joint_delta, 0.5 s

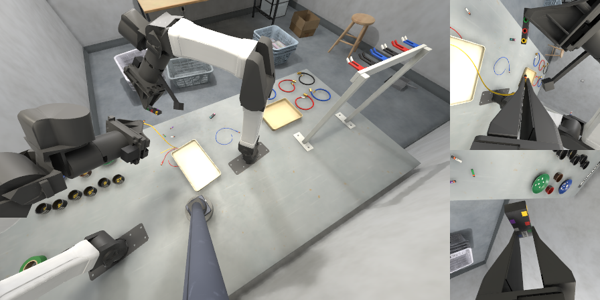R joints 29 3 84 56 68 15, 355 -48 238, 31 61 -73, -45 77 45, 20. L joints 67 -26 112 38 94 -97, 246 1 289, 38 -74 -56, 11 -56 82, 3. Camera -108 -38 626, 38 -28 -88, -59 -81 0

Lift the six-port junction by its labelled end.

R546478462477377378490 L494487513500498499497
